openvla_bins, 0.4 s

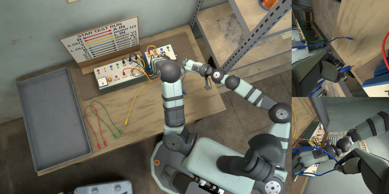R 207 -174 1188, -19 -42 89, -95 -14 -27, 0, tips 12 35 105, 14 42 105, 5 37 53, -9 36 47. L 196 -169 1349, 28 -40 87, -63 -77 -15, 9, tips 13 -24 104, 13 -55 105, 5 -36 62, -8 -34 55. Base. Camera 2268, 0 -24 -97

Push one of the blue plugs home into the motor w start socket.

128 128 128 128 128 128 0 128 128 128 128 128 128 128 128 128 128 128 128 129 127 129 128 128 128 30 128 128 128 128 128 128 128 128 128 128 128 128 128 128 128
